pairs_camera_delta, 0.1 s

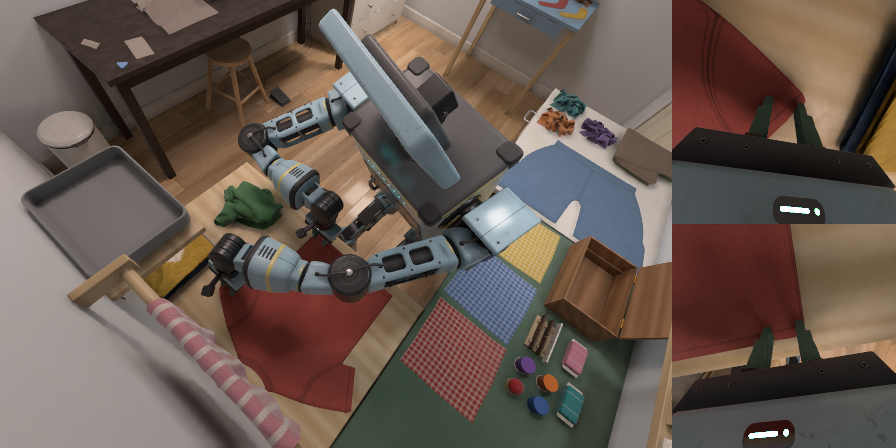R -54 50 1034, -14 47 87, -76 -62 21, 31. L -322 189 916, -26 58 77, -76 -61 20, 30. Base. Camera 1709, 14 -46 -87

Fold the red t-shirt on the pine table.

R: position x=+0 y=+2 z=+3 rotation rx=+0.1 ry=+0.1 rz=+0.2 grip=+1 | L: position x=-1 y=+4 z=+3 rotation rx=-0.2 ry=+0.0 rz=-0.2 grip=-1 | base forward=+0 left=+0 turn_left=+0.0
